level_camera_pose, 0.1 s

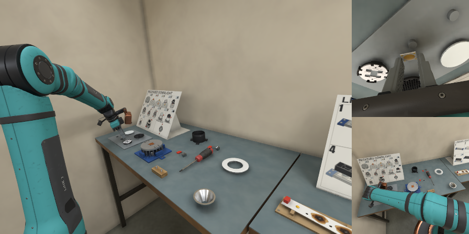R -370 364 969, 24 95 20, -31 -12 94, 23. Camera 399, -3 28 96, 99 11 0
R407591492524595520469488594023

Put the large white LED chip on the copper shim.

R414585486528594522464489593021
